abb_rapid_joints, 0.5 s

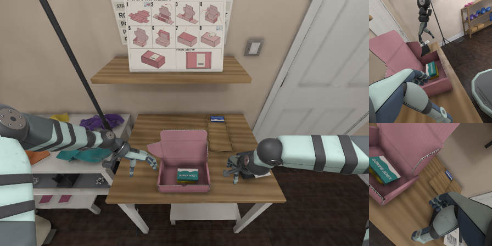R joints 124 45 50 129 57 19 -12, 435 -198 906, -15 2 -99, 99 0 -15, 68, tips 12 -1 105, 17 80 106, 3 80 106, -10 80 102. L joints 128 23 0 99 -32 -39 -63, 443 174 907, -32 -11 -94, -33 95 0, 81, tips 13 11 103, 17 -89 104, 3 -89 105, -11 -90 102. Torso joints 717. Base. Head 0 42. Camera 138 -1 1457, 74 0 -67, 0 -100 0
T_ROB_R: MoveAbsJ [123.8,44.9,49.5,129.4,56.9,18.9,-12.1], vmax, fine, tool0;
T_ROB_R: g_MoveTo 68.4;
T_ROB_R: Set_thumb [12.3,-1.3,104.5];
T_ROB_R: Set_index [17.3,79.6,105.8];
T_ROB_R: Set_middle [3.1,79.9,105.7];
T_ROB_R: Set_ring [-10.4,80.2,102.3];
T_ROB_L: MoveAbsJ [128.2,23.1,-0.3,99.2,-31.5,-39.1,-63.4], vmax, fine, tool0;
T_ROB_L: g_MoveTo 80.6;
T_ROB_L: Set_thumb [12.5,10.9,103.1];
T_ROB_L: Set_index [17.5,-89.0,103.9];
T_ROB_L: Set_middle [3.3,-89.4,105.3];
T_ROB_L: Set_ring [-10.9,-90.4,102.1];
Set_torso [717.0];
Set_base [0.0,0.0,0.0];
Set_head [0.1,41.9];

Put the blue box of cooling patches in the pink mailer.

T_ROB_R: MoveAbsJ [117.5,41.8,49.4,105.7,47.0,17.3,-28.3], vmax, fine, tool0;
T_ROB_R: Set_thumb [12.3,-1.8,104.5];
T_ROB_R: Set_index [17.4,80.3,105.8];
T_ROB_R: Set_middle [3.2,80.4,105.7];
T_ROB_R: Set_ring [-10.4,80.1,102.3];
T_ROB_L: MoveAbsJ [128.3,23.0,-0.3,99.3,-31.5,-39.1,-63.3], vmax, fine, tool0;
T_ROB_L: Set_thumb [12.4,10.8,103.2];
T_ROB_L: Set_index [17.4,-89.6,103.8];
T_ROB_L: Set_ring [-10.9,-90.3,102.1];
